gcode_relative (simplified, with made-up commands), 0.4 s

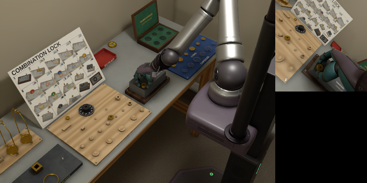R 456 -11 86, 0 -1 -100, 99 15 0, 27, tips 15 26 124, 24 68 126, 6 68 125, -10 40 66, -21 39 59. Base. Camera -230 985 1272, 41 -57 -71, -81 -59 0

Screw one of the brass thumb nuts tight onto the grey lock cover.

G91 G1 X-0.4 Y0.2 Z0.1 A0.3 B0.1 C1.5 S27.1
